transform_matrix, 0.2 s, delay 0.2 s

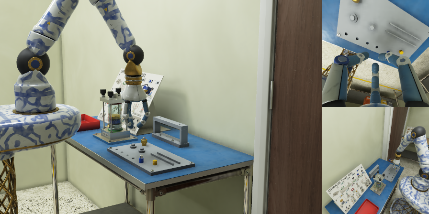R 369 -159 124, 0 0 -100, -8 -100 0, 24, tips 0 -25 145, 15 9 145, -15 8 145. Base. Camera -327 -1491 472, 51 84 -19, 85 -52 0
matrix: 0.997 -0.075 -0.003 0.369 -0.075 -0.997 0.004 -0.159 -0.004 -0.004 -1.000 0.124; gripper: 0.024; thumb: 0.000 -0.025 0.145; index: 0.015 0.009 0.145; middle: -0.015 0.008 0.145
base: 0.000 0.000 0.000

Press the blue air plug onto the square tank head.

matrix: 0.999 0.041 0.007 0.364 0.041 -0.999 -0.002 -0.204 0.007 0.002 -1.000 0.082; gripper: 0.018; thumb: 0.000 -0.021 0.145; middle: -0.015 0.009 0.145
